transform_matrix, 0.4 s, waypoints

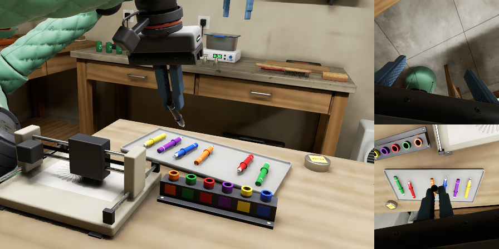R 344 -584 139, 24 4 -97, -63 77 -13, 10. L 900 -73 270, 0 0 -100, 0 -100 0, 110. Camera 59 -1056 297, 53 78 -34, 84 -54 7
right matrix: -0.741 -0.626 0.243 0.344 -0.638 0.769 0.039 -0.584 -0.211 -0.126 -0.969 0.139; gripper: 0.010
left matrix: 1.000 -0.001 -0.002 0.900 -0.001 -1.000 0.002 -0.073 -0.002 -0.002 -1.000 0.270; gripper: 0.110

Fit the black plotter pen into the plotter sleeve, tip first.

right matrix: -0.662 -0.749 -0.045 0.273 -0.722 0.652 -0.231 -0.573 0.202 -0.120 -0.972 0.156; gripper: 0.000
left matrix: 1.000 0.000 -0.001 0.900 0.000 -1.000 0.001 -0.072 -0.001 -0.001 -1.000 0.271
